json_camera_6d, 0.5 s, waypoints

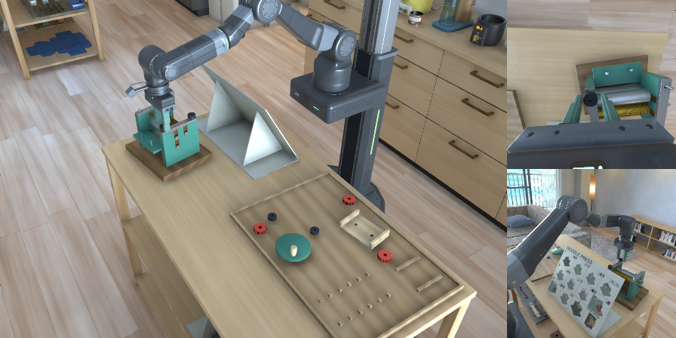R -292 -145 1591, 0 78 63, -62 -49 61, 35. Base. Camera 1073, 0 -78 -63
{"arm": {"position": [-0.292, -0.145, 1.591], "rotation": [-0.781, 0.390, -0.488, -0.624, -0.490, 0.609], "gripper": 0.035}, "base": [0.000, 0.000, 0.000]}

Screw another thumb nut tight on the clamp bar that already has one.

{"arm": {"position": [-0.292, -0.146, 1.590], "rotation": [0.264, 0.605, -0.751, -0.964, 0.167, -0.205], "gripper": 0.035}, "base": [0.000, 0.000, 0.000]}
